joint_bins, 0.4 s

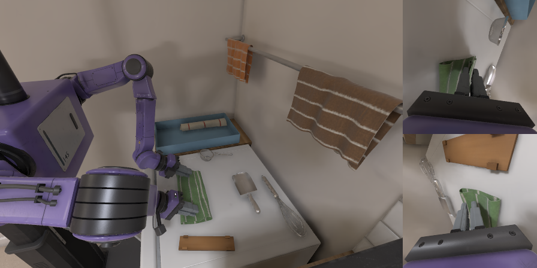R joints 103 24 33 125 -143 -84 72, 474 -137 31, 79 1 -62, -62 -1 -79, 10. L joints 110 -4 32 115 -126 -78 83, 484 53 31, 79 0 -61, 61 0 79, 10. Torso joints 815. Base. Camera 430 -536 644, 16 81 -57, 98 -22 -2

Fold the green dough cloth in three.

129 131 130 138 134 120 128 27 132 128 131 138 134 125 130 27 127 128 128 128
